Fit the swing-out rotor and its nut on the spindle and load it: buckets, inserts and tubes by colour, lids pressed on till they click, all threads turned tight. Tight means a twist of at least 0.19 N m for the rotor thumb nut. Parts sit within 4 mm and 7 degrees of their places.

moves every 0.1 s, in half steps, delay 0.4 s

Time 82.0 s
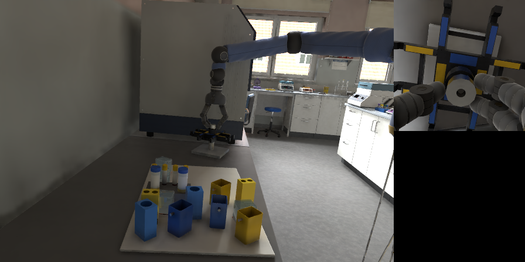C514 R528578609500600501405500532032t500471676i515527678m485525677e630462632

R508462434502478500500t500491500i500509500m500510500e484476488
R510472408502468500500t500489500i500511500m500511500e477484484
R508478389500460500500e468486478
R509484379500456498500m500505500e463490475
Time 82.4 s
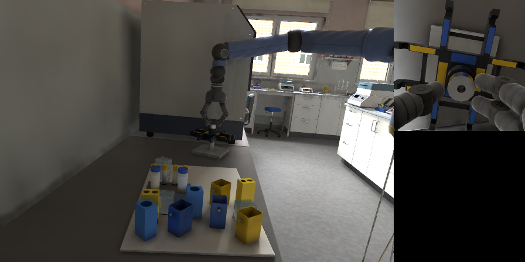C514 R528572607500600500404500529035t500470676i515528678m485528677e630457632

R510488375500454498500e454492468
R512492373498454500500e455488466
R512496371498454500500e449470457
R512496373498454500500e443462447
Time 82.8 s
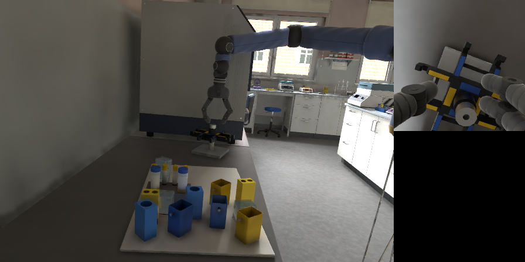C514 R530567587499600501400499505056t500460676i515538678m485538677e624453628

R510496373498454500500e441472445
R510496373498454500500e445486448
R511498375500454500500e442492443
R511498375500454500500e439492436
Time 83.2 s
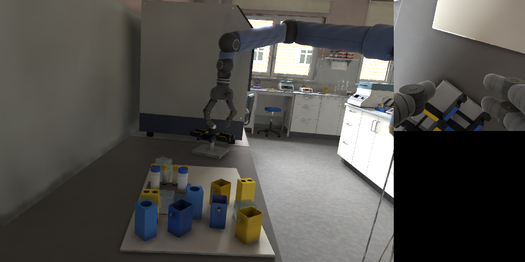C514 R531566560499600501405500470057t500459676i515539678m485539677e613447618

R510496375498454500500e440492432
R510496373498454500500e441492428
R511496375498454500500e442496424
R512498373500454500500e442496418
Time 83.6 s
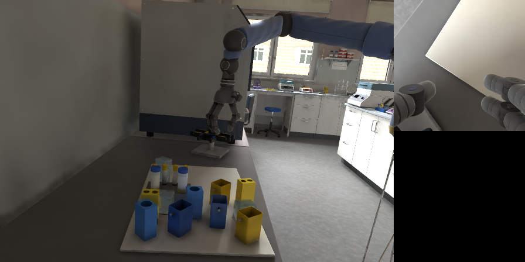C514 R533566533499600501421500439057t500459676i515539678m485539677e600443605

R512500373500454500500e444494415
R510500373498454500500e448494409
R510500375498454500500e451496406
R510502375500454500500e453500404
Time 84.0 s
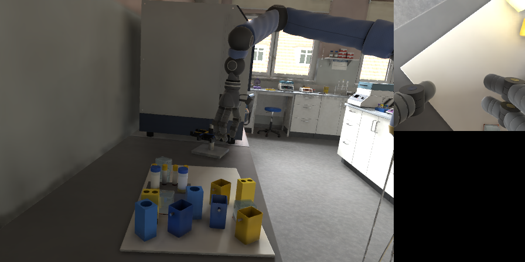C514 R534566509499600501442500418058t500459676i515539678m485539677e591441592

R511504375500456500500e456502401
R511506375500456500500e459504396
R510508375498454500500e464504393
R510512375498454500500e468508392
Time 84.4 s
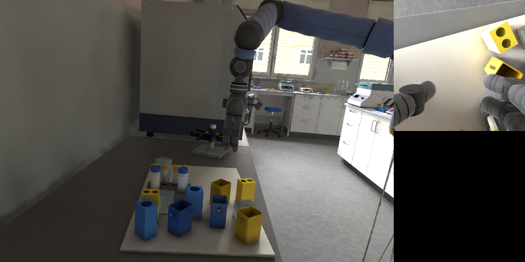C514 R536567482500600500474500403058t500459676i515539678m485539677e579438572

R511516379500456502500e473512391
R511520385500458502500e477520398
R508522397498462501500e480534411
R507526409498468501500
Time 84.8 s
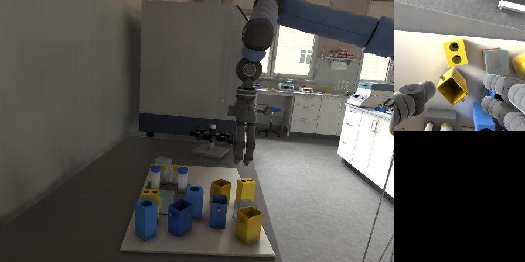C514 R538569455500600501508501400058t500459676i515539678m485539677e570438548

R507530428500474500500
R505534444500480500500
R506536458500484502500
R504536474498490501500
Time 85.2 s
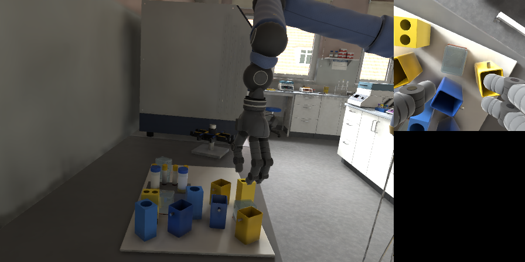C514 R539574428500600500542500409058t500459676i515539678m485539677e564443521

R501524486
R503510495
hold
hold
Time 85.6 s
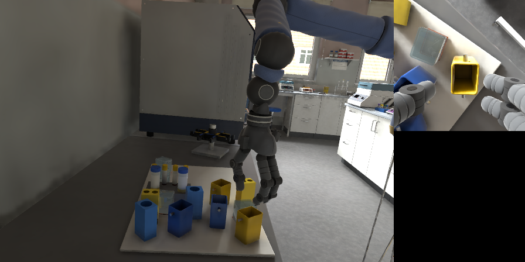C514 R540582417500600501554500416058t500459676i515539678m485539677e562448511

hold
R506520499502500500500
R508542500
R507552498e495536485
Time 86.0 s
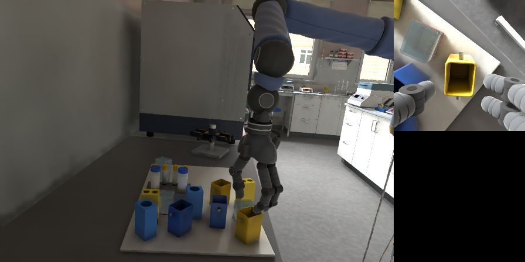C514 R540585416500600500555500416058t500459676i515539678m485539677e562449511

R502544499t500504500i500496500m500497500e497530489
R502528499t500512500i500489500m500489500
Ri500489500
R502500499t500506500i500490500m500489500
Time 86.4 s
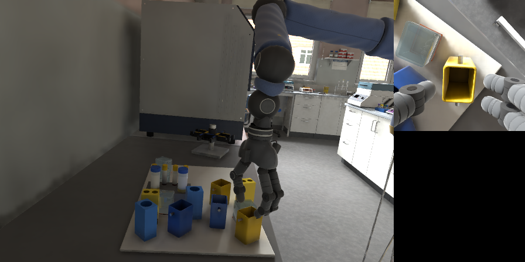C514 R541590416500600500555500416058t500459676i515539678m485539677e562454509

Rt500501499i500500499m500501500
Rt500507497i500496498m500498498
Rt500514495i500493497m500494497
Rt500513496i500492498
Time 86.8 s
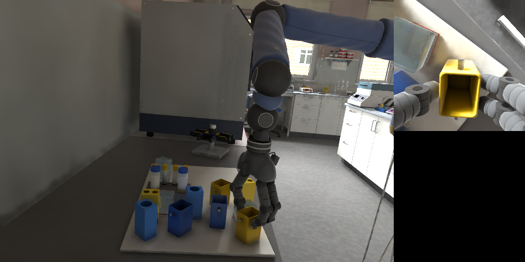C514 R541596416500600500555500416042t500467677i515532678m485532678e561457508

R502498499t500514497i500489498m500490498
R502494499t500513497
R502472499
R502448499
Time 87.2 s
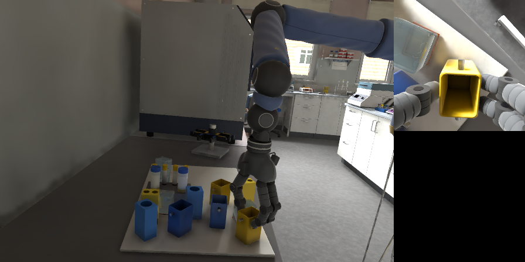C514 R541596416500600500555500416042t500468676i515532677m485532677e561457508

R501432502
R502428507e507454514
R500434518e507456520
R497440530500498500500e508460535
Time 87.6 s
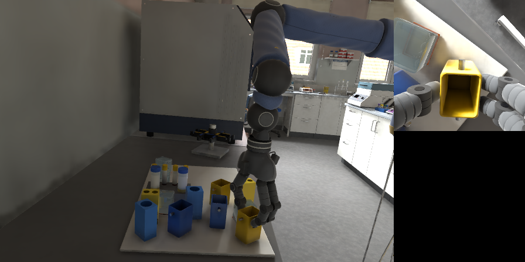C514 R541594416500600500555500416041t500469676i515532678m485532677e561456509

R492448550500496500500
R491454564500494500500
R488460575500494498500
R487466581502494499500e515474567
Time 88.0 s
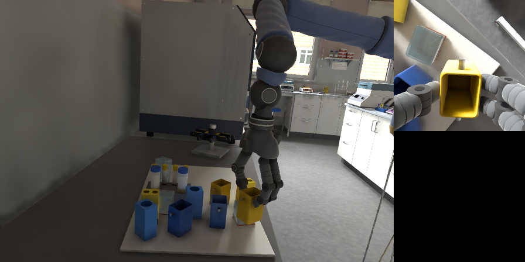C514 R541580418499600500555500416041t500469676i515532678m485532677e563446513

R485470595502492500500e519474576
R483474605500492500500e523478592
R482478617500490500500e528482599
R481482621502490500500e530486596
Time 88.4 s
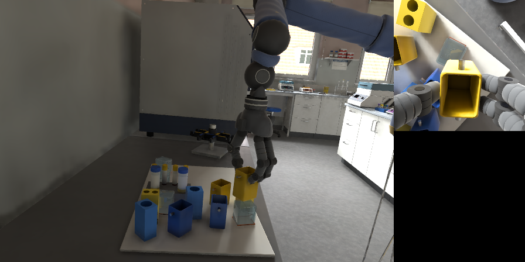C514 R538570434500600500558500419041t500469676i515532678m485532677e566437531

R481486621502490499500e532490590
R479490622502490499500e534494588
R479492622502490500500e538496589
R481494623502490500500e539498586
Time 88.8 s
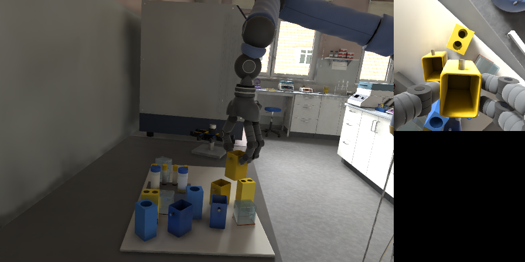C514 R534566455499600500563500422041t500469676i515532678m485532677e571433547

R480494625500490500500e542498582
R480496625500490500500e542508580
R481496623502490500500e541534586
R479494622502490500500
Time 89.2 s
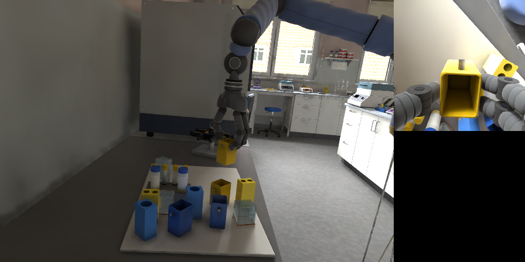C514 R530564482500600500569500428041t500469676i515532678m485532677e579430567

R478496624502492500500
R481496623502492500500
R479494622502490500500
R479494622502490500500e540530557
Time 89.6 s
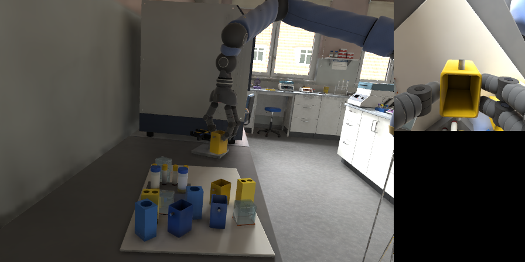C514 R524564512500600500575500434041t500469676i515532678m485532677e591434590

R480494625502490500500
R480496625501490502500
R479496622501490502500
R481496623502490500500e523506524
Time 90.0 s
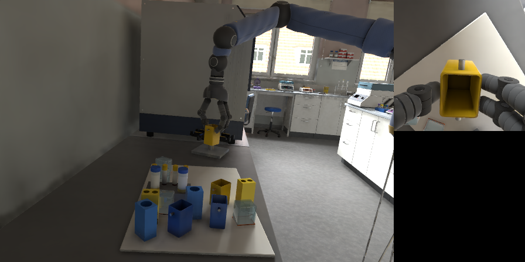C514 R520564540500600500580500440041t500469676i515532678m485532677e601437604

R479494622502490500500e519500517
R479492622502490500500
R481494623504490501500
R479494622503490503500e506534516
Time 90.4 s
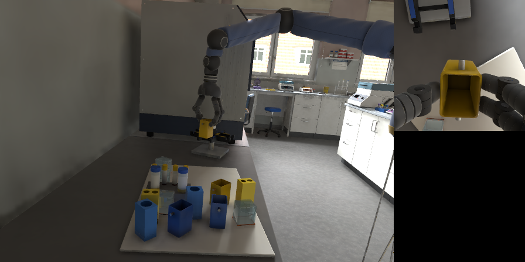C514 R516564564500600499584500445041t500469676i515532678m485532677e607440611

R479498620501492502500
R483502613502492500500
R486506585502492500500
R492508550
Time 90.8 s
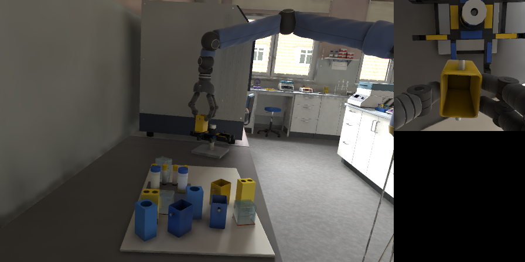C514 R511564591500600500588499452041t500469676i515532678m485532677e612441615

R497504522
hold
hold
hold
